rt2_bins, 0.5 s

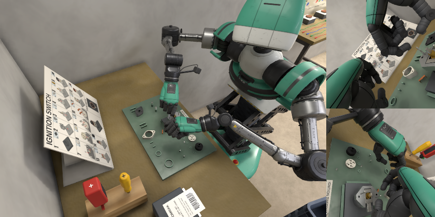R 536 -32 101, 6 -3 -100, 55 84 0, 11, tips 18 29 106, 18 65 108, 7 44 74, -10 40 66, -22 39 59. L 605 67 89, 60 -14 -79, -63 53 -57, 2, tips 18 -34 106, 18 -60 108, 6 -44 75, -10 -40 66, -22 -39 59. Base. Camera 851 440 745, -34 -58 -74, -87 50 0

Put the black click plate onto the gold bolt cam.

0 154 93 118 115 136 185 226 128 128 128 128 128 128 128 128 128 128 128 128 128 128 128 128 128 128 128 128 128 249 128 128 128 128 128 128 128 128 128 128 128 128 128 128 128 128 128 128
